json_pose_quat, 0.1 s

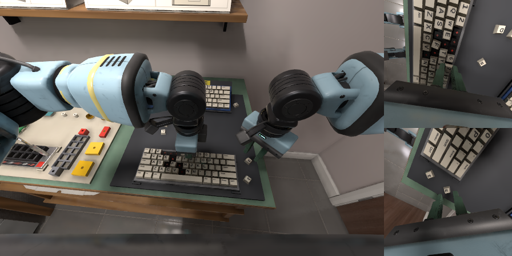R 414 -179 59, -1 0 -100, 75 66 -1, 25. L 423 9 53, 1 0 -100, 100 -9 1, 17. Base. Head 0 51. Camera 213 0 429, 62 0 -78, 0 -100 0
{"right": {"position": [0.414, -0.179, 0.059], "rotation": [0.007, -0.414, -0.910, 0.001], "gripper": 0.025}, "left": {"position": [0.423, 0.009, 0.053], "rotation": [0.002, 0.737, 0.676, 0.002], "gripper": 0.017}, "base": [0.000, 0.000, 0.000], "head": [0.001, 0.898]}

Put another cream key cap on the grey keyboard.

{"right": {"position": [0.414, -0.178, 0.058], "rotation": [0.007, -0.413, -0.911, 0.001]}, "left": {"rotation": [0.002, 0.738, 0.675, 0.002], "gripper": 0.013}}
